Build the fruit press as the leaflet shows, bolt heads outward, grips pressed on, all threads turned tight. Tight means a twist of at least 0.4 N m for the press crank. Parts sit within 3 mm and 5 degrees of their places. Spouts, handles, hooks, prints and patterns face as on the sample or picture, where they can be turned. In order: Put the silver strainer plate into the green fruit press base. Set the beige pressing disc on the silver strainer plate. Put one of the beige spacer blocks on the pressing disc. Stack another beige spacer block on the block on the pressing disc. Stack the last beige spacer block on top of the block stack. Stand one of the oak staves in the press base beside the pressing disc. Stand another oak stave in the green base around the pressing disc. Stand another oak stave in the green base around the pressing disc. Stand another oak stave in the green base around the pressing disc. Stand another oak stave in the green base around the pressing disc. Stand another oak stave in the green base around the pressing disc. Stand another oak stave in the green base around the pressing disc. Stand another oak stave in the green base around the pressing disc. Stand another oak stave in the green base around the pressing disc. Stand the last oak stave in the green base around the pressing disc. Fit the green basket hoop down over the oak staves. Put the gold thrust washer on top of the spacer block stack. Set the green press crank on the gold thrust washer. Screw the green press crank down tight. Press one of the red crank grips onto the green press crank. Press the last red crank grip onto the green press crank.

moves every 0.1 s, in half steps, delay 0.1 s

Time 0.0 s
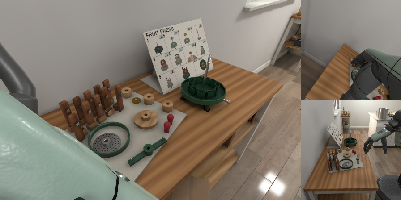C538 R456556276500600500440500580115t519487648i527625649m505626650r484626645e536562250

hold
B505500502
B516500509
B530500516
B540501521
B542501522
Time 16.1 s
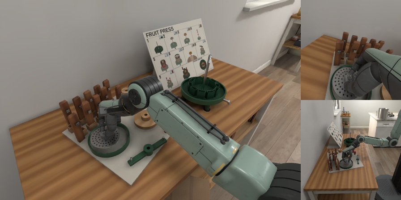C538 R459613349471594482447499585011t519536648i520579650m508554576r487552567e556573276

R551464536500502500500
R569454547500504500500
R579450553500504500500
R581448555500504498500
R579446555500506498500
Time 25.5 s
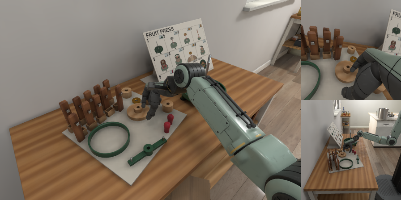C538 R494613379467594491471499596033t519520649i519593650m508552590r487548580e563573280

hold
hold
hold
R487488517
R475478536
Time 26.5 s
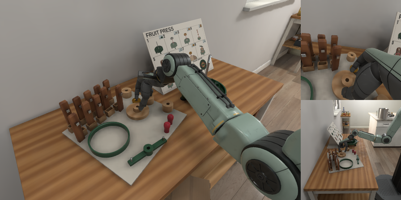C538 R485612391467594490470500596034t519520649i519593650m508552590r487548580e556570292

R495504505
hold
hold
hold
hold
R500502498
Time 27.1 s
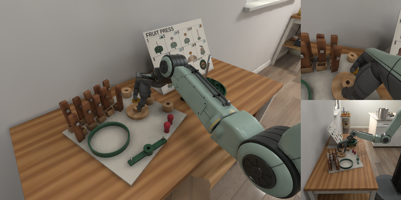C538 R484613392467594491471499596034t519520649i519593650m508552590r487548580e555569294

R502502498
hold
hold
hold
R500508500
R500516500t500503500i500498500
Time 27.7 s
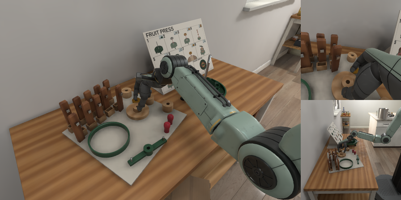C538 R484613392467594491471499596034t519520649i519593650m508552590r487548580e555569293

R500522500t500506500i500495500
R500526500t500506500i500495500
R500522500t500505500i500494500
R500512500t500504500i500494500
R500504500t500504500i500494500
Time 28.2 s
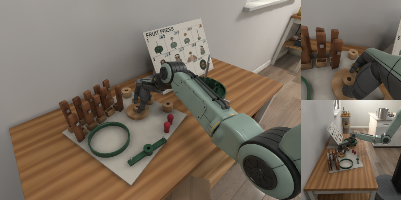C538 R484619392467594490471499596025t519526649i520588650m508552590r487548580e555569293

Rt500500499i501494500
Rt500499500i501494500
Rt500506499i501493499m500500499r500500499
Rt501516497i501488496m500500496r500500497
Rt502523495i502483495r500500496
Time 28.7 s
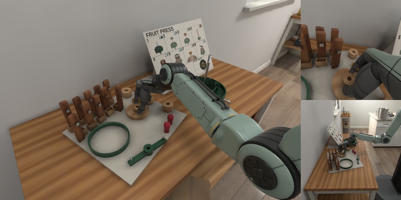C538 R484620392467594491471499596021t519526649i520581651m508552589r487548580e555569293

Rt502521495m500500496
Ri503482495m500500496r500500496
R500498500m500500496
R500488500i503481495m500500496r500500497
R504474497m500500496r500501497
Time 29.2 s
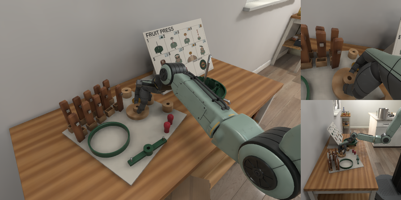C538 R484620392467594491471499596018t520529648i520581650m508552583r487548574e555569293

R513456485498502500500
R525440474m500500496r500501497
R543424481498500500500
R558418494498502500500m500501498r500501497
R568418510
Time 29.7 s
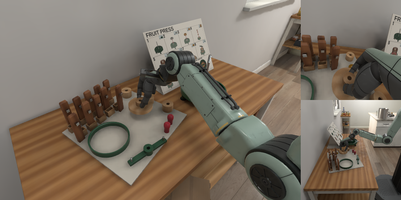C538 R490606388467594490472500596018t520529648i520581650m508552577r487549570e558570290

R572420522498502500500
R576422529498502498500m500501499r500502499
R579426535500504498500
R580430539502504498500
R578432541502504498500
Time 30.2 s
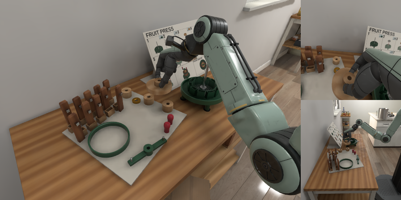C538 R510585394466594491475500597019t520529648i520581650m508554576r487552567e562569295

R578434543500504498500
R581436544500504498500
R583440546502504498500
R585446546502504498500
R587452547500504500500
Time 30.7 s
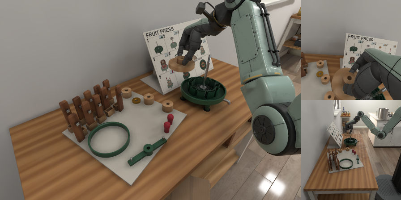C538 R532568406467594493479499598019t520529648i520581650m508554576r487552567e567563310

R588460549500504500500
R585474546500504500500
R578488539500504500500
R564508532500504500500
R548520523
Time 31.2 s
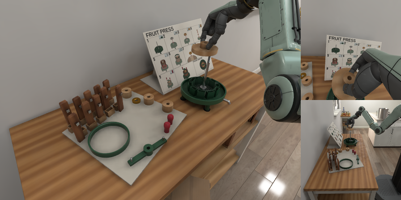C538 R555559418467594494482500598019t520529648i520581650m508554576r487552567e577556322

R525516511500502500500
R507504503
hold
hold
hold
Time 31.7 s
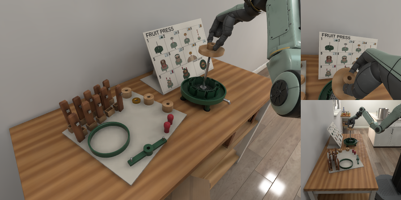C538 R562562421466594494484500599019t520529648i520581650m508554576r487552567e580555323

R500504500502500500500
R500508500
R500508498
R500508498500500502500
R500514500
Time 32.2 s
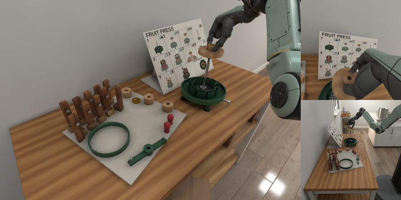C538 R562563421467594495484499599019t520529648i520581650m508554576r487552567e580555322

R500520500
R500530500
R500542500
R500558498
R500574498
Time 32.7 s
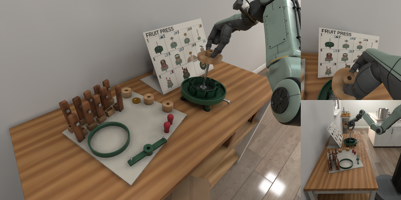C538 R562571421466594495483499599019t520529648i520581650m508554576r487552567e579557319

R500582500
R500584500
R500580500
R500576498
R500562498
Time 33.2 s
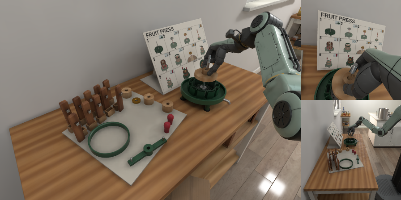C538 R562593421466594495483499599019t520529648i520581650m508554576r487552567e578562313

R500548498
R500532500
R500516500
R500506500
hold
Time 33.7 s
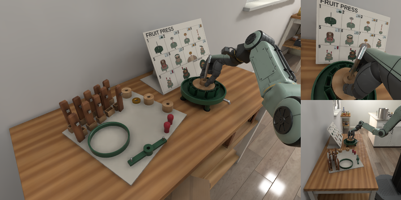C538 R562605421466594495483499599019t520529648i520581650m508554576r487552567e578563310

hold
Rt501510498i501490498
R500500500t499500500i500499500
Rt500499500i500501500
hold
Rt500499500i500501500
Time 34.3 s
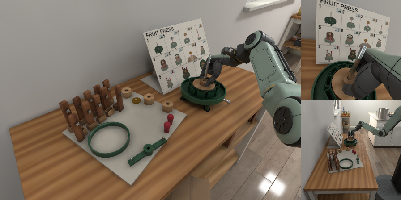C538 R562605421466594495484499599022t520528649i520583650m508554576r487552567e578563310

hold
Rt500495500i500505500m500500501r500500501
Rt500493500i500507500m500499506r500498505
Rt499493500m500498509r500498506
R500498500t499494500i500502500m500498509r500499506
R500490500m500500507r500499507
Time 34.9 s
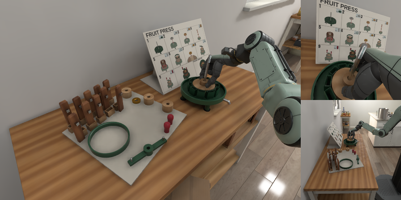C538 R562605421466594495484499599031t520521649i520590650m508552583r487550572e578563310

R500480500t499499500m500500505r500499506
R500470500t500503500r500498505
R504456501
R521436504500498500500t500503500
R530420508498496500500
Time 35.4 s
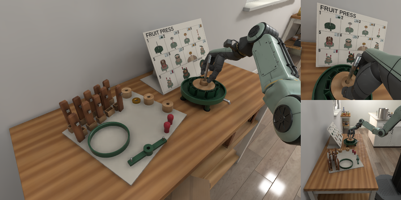C538 R563597421466594496483499599030t520521649i520590650m508552589r487548580e578562311

R515410505498496500500
R494412499500496498500m500501501
R468424492501496496500
R446442485501496494500t500498500i500503500
R428470476501496496500t500494500i500506500
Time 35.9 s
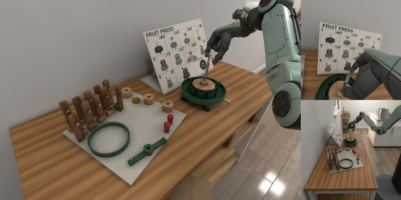C538 R562574421468595495480499598030t519522649i520590650m508553590r487548580e580558318

R418498470499498496500t500493500i500507500
R413526463
R414548459500500500500
R422566457
R432576459500502502500
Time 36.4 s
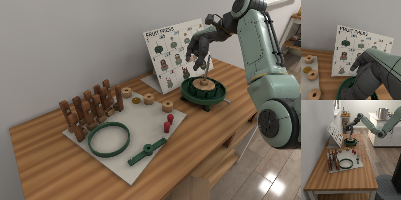C538 R539579412471595495479499598040t519516649i520597650m508553590r487548580e570563310

R441584461499504504500
R446588464499504504500
R450590466499504504500
R454590465
R461580469501502504500
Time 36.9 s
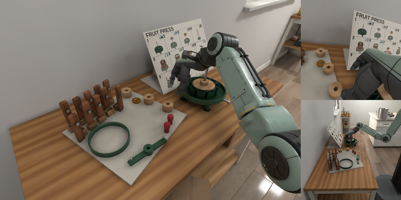C538 R523603402468595494482500598040t519515649i520597650m508553590r487548580e566570295

R471562477501502504500
R485532487
hold
R500500500
hold
R500502500
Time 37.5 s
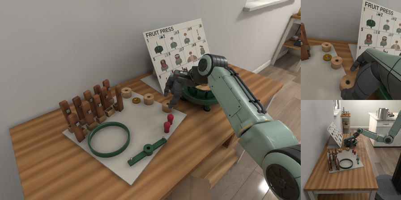C538 R518614397466594495483499599040t519515649i520597650m508553590r487548580e565572288

R502510500498502500500
R502518500t500504500i499498500
R500528502t500507500i499495500
R500530502t500506500i500495500
R500522500t500504500i500494500
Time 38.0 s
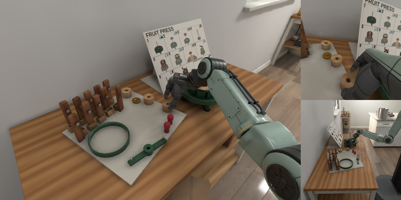C538 R518618398466594495484500599036t519518649i519595650m508553590r487548580e565572288

R500512498t500503500i500494500
Rt500503500i500494500
R500500500t500503500i500494500
Rt500499500i500498500
Rt501505499i501493498m500500499r500500499
Rt501513498i502487497m500499496r500500497
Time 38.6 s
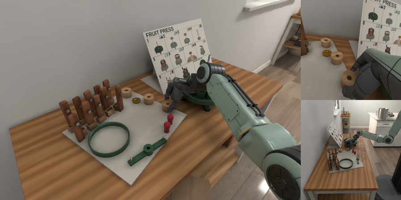C538 R518621398466594495484500599028t519523649i519587651m508553590r487548580e565572288

Rt502521496i503481495r500500496
Rm500500496
Rm500500496r500500496
R500496500i502482496m500500496
R500486500m500500496r500500497
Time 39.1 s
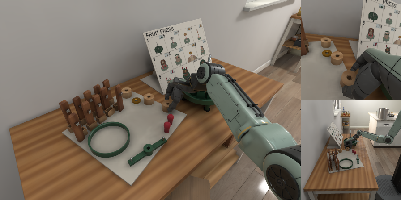C538 R518621398466594495484500599026t520524648i520585650m508552585r487548575e565572288

R504470501m500500496r500501497
R514448507
R526426515500502500500m500500496r500501497
R537412521
R544404524502502498500m500501497r500501497
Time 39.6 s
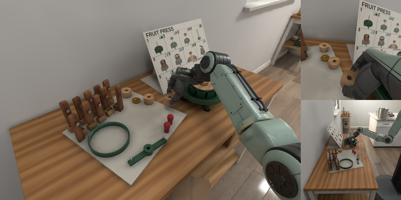C538 R521610399466594495485500599026t520524648i520585650m508552579r487549571e566571289

R546402525502504498500
R548404527500504498500
R551406528500504498500m500501499r500502499
R553408530500506498500
R558410533500506498500
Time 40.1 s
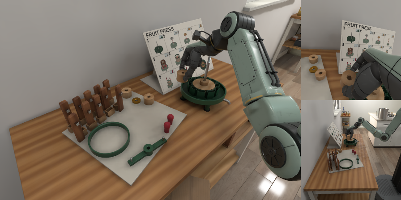C538 R534584406467594498488499599026t520524648i520585650m508554576r487551568e567568300

R562416534500504498500
R565426536500504500500
R565440536500506500500
R562460534498506500500
R555484529498504502500
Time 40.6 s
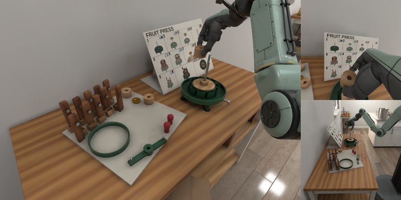C538 R551563415468595499494498600026t520524648i520585650m508554575r487552567e573560316

R546510525
R532522518500502502500
R516514507
R504504501500502500500
hold
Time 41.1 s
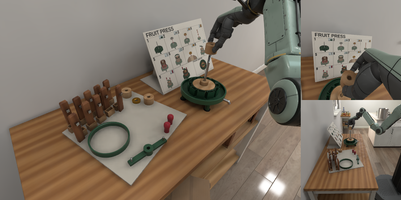C538 R562563421465594499496499600026t520524648i520585650m508554575r487552567e578557319

hold
R498504500
R500508500498500498500
R500510500496500499500
R500510500
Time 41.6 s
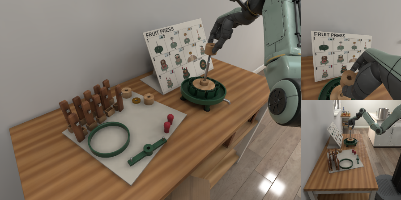C538 R562565421466594499497500600026t520524648i520585650m508554575r487552567e578557319

R500514500
R500520500
R500532500
R500544498
R500560500
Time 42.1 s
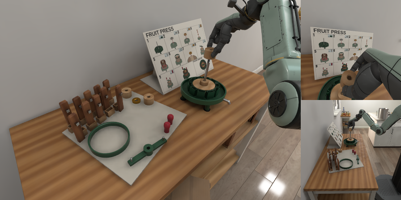C538 R562570421466594497497502600026t520524648i520585650m508554575r487552567e578558318

R500574500
R500580500
R500578498
R500566498
R500550500
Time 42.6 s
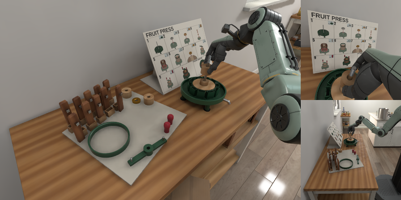C538 R562590421466594497496502600026t520524648i520585650m508554575r487552567e577562311

R500532500
R500516500
R500506500
hold
hold
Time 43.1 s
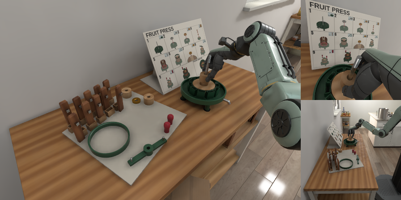C538 R562598421466594498497501600026t520524648i520585650m508554575r487552567e577563309

Rt500510499i501491499
R500500500t499500500i500499500
Rt500499500i500501500
hold
Rt500499500i500501500
Ri500501500
Rt500495500i500505500m500500501r500500501
Rt500495500i500507500m500499506r500498505
Rt500496500m500499507r500498506
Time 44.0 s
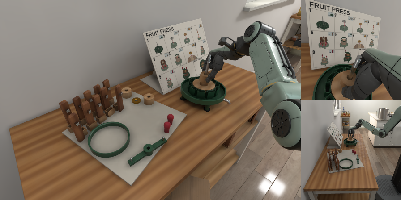C538 R562598421466594497497501600031t519521649i519589650m508554575r487552567e577563309

Rt500499500i500503500m500500507r500499506
R500496500m499500507r500499507
R500490500m499500506r500499506
R500480500m500499505r500498505
R500470498
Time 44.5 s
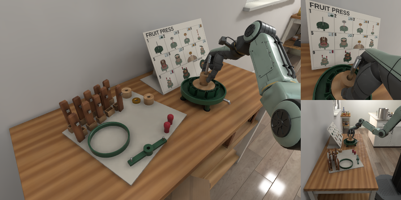C538 R562597421466594498497501600037t519518649i519594650m508553586r487549577e577563309

R502456502m500500502
R516436507500498500500m500500501
R520422508498494500500
R501422504498494500500
R471434498500494498500
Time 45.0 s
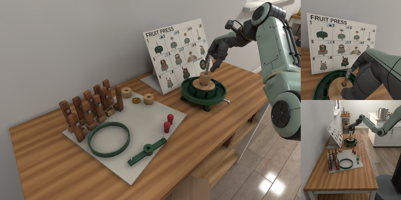C538 R564582422466594497495501600037t519518649i519594650m508553589r487548580e578560315

R437458493500494498500
R414484489500494498500t500498500i500503500
R403512487500494498500t500497500
R401534486502494498500
R403550484502494500500
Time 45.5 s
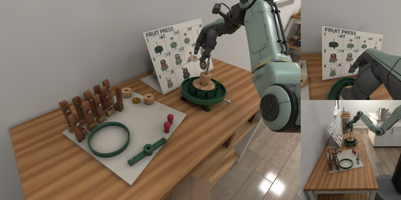C538 R547574420468595495490502599039t519516649i519596650m508553590r487548580e572559317

R409558484
R413564483500498502500
R415568483501496504500
R419572482
R421572484502498502500
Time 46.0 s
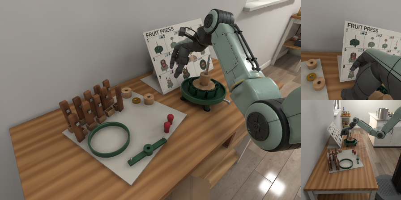C538 R522590416468595494485501599041t519515649i519597650m508553590r487548580e563563309

R421574484503498504500
R425574483
R429568484
R442556488502500502500
R470530494
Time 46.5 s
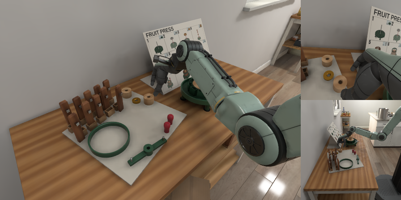C538 R500610412467594494484500599041t519515649i519597650m508553590r487548580e556565305

hold
R502498502
hold
hold
R498508500
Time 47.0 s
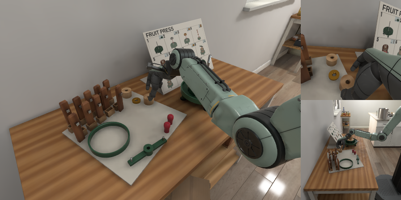C538 R497614411466594495484499599041t519515649i519597650m508553590r487548580e555565304

R500518500t500502500i500498500
R500526500500498502500t500506500i500495500
R500530500
R500524500500500500500i500495500
R500514500t500504500i500495500
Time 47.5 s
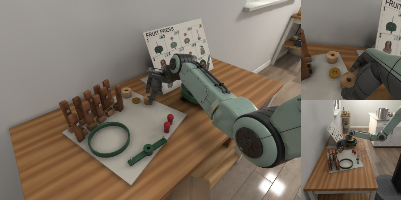C538 R496619411466594495483499599035t519519649i519593650m508553590r487548580e555565304

Ri500495500
Rt500503500i500495500
Rt500504500i500495500
Rt501500500i500499500
Rt501507499i501493499m500500499r500501499
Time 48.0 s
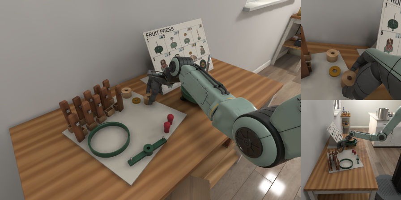C538 R496621411466594495483499599028t519523649i519588650m508552589r487548580e555565304

Rt501514497i502486497m500499496r500500496
Rt501519496i502481496
Rm500500496r500500496
Rt501519496i503481496m500500496r500500497
R500488500m500500496r500500497
